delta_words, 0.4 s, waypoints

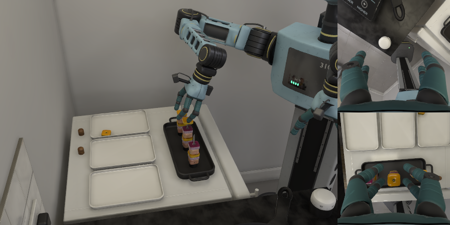R 41 671 994, -40 91 -5, -13 0 99, 40, tips 19 -28 131, 19 28 131, -19 28 131, -19 -28 131. L 379 553 700, 0 100 0, -71 0 70, 112, tips 19 66 131, 19 -66 131, -19 -66 131, -19 66 131. Base. Camera 837, -1 56 83, 100 1 0

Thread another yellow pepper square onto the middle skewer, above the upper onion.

R down 7 near 1 close 25t500512499i500489499m500489499r500511499 L right 0 B500500500
